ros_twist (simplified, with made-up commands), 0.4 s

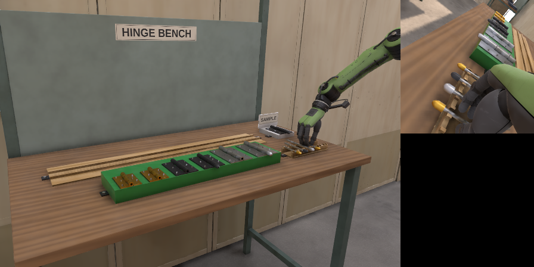R 474 -433 33, 0 0 -100, 70 71 0, 16, tips 15 31 125, 23 63 126, 6 61 125, -10 40 66. Base. Camera 611 828 431, 23 -93 -29, -97 -24 2

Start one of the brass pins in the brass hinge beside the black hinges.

twist: {linear: {x: 0.002, y: -0.001, z: -0.005}, angular: {x: 0.00, y: 0.00, z: 0.00}}
gripper: {position: 0.005}
thumb: {thumb_x: 0.000, thumb_y: 0.014, thumb_z: 0.001}
index: {index_x: 0.000, index_y: -0.018, index_z: 0.000}
middle: {middle_x: 0.001, middle_y: -0.012, middle_z: 0.002}
ring: {ring_x: 0.000, ring_y: 0.000, ring_z: 0.000}
cmd_vel: {linear: {x: 0.000, y: 0.000}, angular: {z: 0.000}}
